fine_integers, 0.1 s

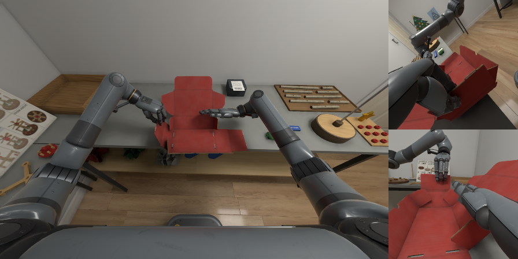R 555 -109 853, -42 54 -73, 43 83 37, 28, tips 59 103 74, 33 142 97, 6 153 102, -22 144 97. L 532 163 913, -2 -16 -99, 11 98 -16, 0, tips 17 -36 123, 24 -51 125, 6 -50 124, -13 -49 121. Base. Head 0 52. Camera 125 0 1370, 62 0 -78, 0 -100 0
55537,-10928,85286,-4298,-24595,-6665,2806,5857,10289,7432,3327,14230,9673,560,15258,10157,-2189,14441,9712,53229,16349,91311,-1762,-31134,2567,0,1698,-3625,12313,2382,-5115,12502,560,-5050,12370,-1272,-4868,12075,0,0,0,0,8993

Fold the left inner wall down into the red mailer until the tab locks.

55479,-10932,84857,-4435,-24267,-6673,2766,5842,10297,7430,3317,14243,9659,560,15237,10101,-2214,14434,9719,53229,15986,91147,-2009,-31019,2550,0,1862,-5156,11778,2284,-4019,12062,560,-4826,12258,-1275,-4798,12047,-3,0,-3,-12,8973
